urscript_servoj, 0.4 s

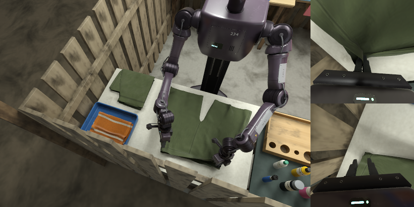R joints 28 8 -11 77 -35 -76 104, 650 -168 112, 42 0 -91, -77 -52 -36, 31. L joints 45 21 -46 57 -52 -49 -50, 644 173 29, 34 1 -94, -68 70 -24, 2. Torso joints 804. Base. Camera 904 -4 1211, -39 -24 -89, -36 93 -9
servoj([0.4891, 0.1349, -0.2004, 1.3428, -0.6100, -1.3247, 1.8098]) # right
rq_move(184) # right
servoj([0.7800, 0.3685, -0.7964, 1.0030, -0.9088, -0.8470, -0.8801]) # left
rq_move(250) # left
set_torso([0.804])
set_base([0.000, 0.000, 0.0000])

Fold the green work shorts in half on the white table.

servoj([0.4893, 0.1349, -0.2019, 1.3429, -0.6092, -1.3252, 1.8103]) # right
servoj([0.7798, 0.3676, -0.7911, 0.9959, -0.9065, -0.8527, -0.8687]) # left
rq_move(255) # left
set_base([-0.004, 0.012, -0.0220])
